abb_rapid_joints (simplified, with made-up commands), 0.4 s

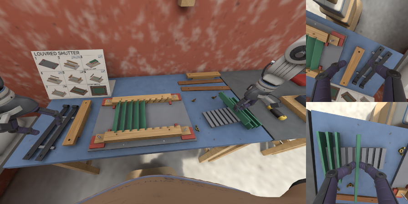R joints 121 64 -125 94 -80 14 21, 361 -476 108, 0 5 -100, -10 99 5, 1, tips 0 -9 145, 0 9 146. L joints 143 54 -130 126 -77 25 90, 307 360 188, 0 0 -100, -43 90 0, 53, tips 0 35 146, 0 -35 146. Torso joints 515. Base. Camera 97 -9 531, 65 -7 -76, -10 -99 0
T_ROB_R: MoveAbsJ [120.6,64.3,-124.8,93.6,-80.1,14.5,20.7], v10, fine, tool0;
T_ROB_R: g_MoveTo 1.3;
T_ROB_R: Set_thumb [0.0,-8.7,145.3];
T_ROB_R: Set_index [0.0,9.1,146.4];
T_ROB_L: MoveAbsJ [143.2,54.1,-130.4,126.2,-77.0,25.4,90.0], v10, fine, tool0;
T_ROB_L: g_MoveTo 53.4;
T_ROB_L: Set_thumb [0.0,35.3,146.3];
T_ROB_L: Set_index [0.0,-34.7,146.2];
Set_torso [515.1];
Set_base [0.0,0.0,0.0];

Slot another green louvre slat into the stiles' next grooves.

T_ROB_R: MoveAbsJ [113.9,61.2,-116.6,100.9,-73.3,20.4,35.8], v300, fine, tool0;
T_ROB_R: g_MoveTo 0.0;
T_ROB_R: Set_thumb [0.0,13.0,132.3];
T_ROB_R: Set_index [0.0,-25.7,124.7];
T_ROB_L: MoveAbsJ [143.2,54.1,-130.4,126.3,-77.0,25.4,90.0], v10, fine, tool0;
T_ROB_L: g_MoveTo 53.6;
T_ROB_L: Set_thumb [0.0,35.3,146.4];
T_ROB_L: Set_index [0.0,-35.7,146.2];
Set_base [-0.1,0.1,0.0];
